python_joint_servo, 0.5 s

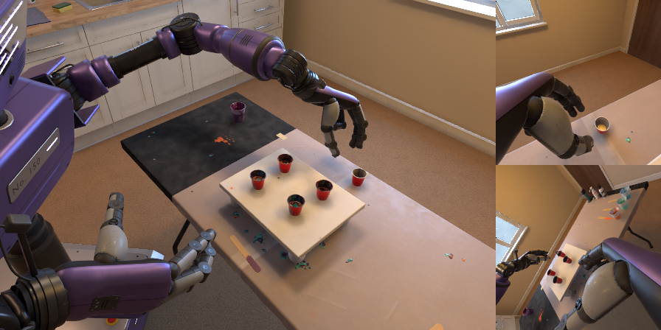R joints 65 48 0 129 91 -87 108, 649 -252 1058, -1 96 -27, 91 -11 -41, 168, tips 26 -19 216, 37 182 218, 7 183 219, -22 184 213, -49 181 180. L joints 126 32 -104 75 -107 62 -84, 1107 278 863, 25 -38 -89, -79 -61 4, 68, tips 27 -35 218, 41 -129 219, 11 -129 219, -17 -70 115, -37 -69 104. Torso joints 148. Camera 869 -695 1617, -7 75 -66, 100 9 -1
right.servo_j([1.131, 0.839, 0.002, 2.259, 1.595, -1.518, 1.878])
right.gripper.move(0.168)
right.move_thumb(0.026, -0.019, 0.216)
right.move_index(0.037, 0.182, 0.218)
right.move_middle(0.007, 0.183, 0.219)
right.move_ring(-0.022, 0.184, 0.213)
right.move_little(-0.049, 0.181, 0.180)
left.servo_j([2.205, 0.563, -1.822, 1.308, -1.873, 1.088, -1.459])
left.gripper.move(0.068)
left.move_thumb(0.027, -0.035, 0.218)
left.move_index(0.041, -0.129, 0.219)
left.move_middle(0.011, -0.129, 0.219)
left.move_ring(-0.017, -0.070, 0.115)
left.move_little(-0.037, -0.069, 0.104)
torso.move(0.148)

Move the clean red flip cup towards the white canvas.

right.servo_j([1.123, 0.836, 0.006, 2.257, 1.597, -1.515, 1.872])
left.servo_j([2.195, 0.544, -1.834, 1.294, -1.920, 1.047, -1.417])
left.move_middle(0.011, -0.130, 0.219)
left.move_little(-0.037, -0.069, 0.103)
torso.move(0.149)
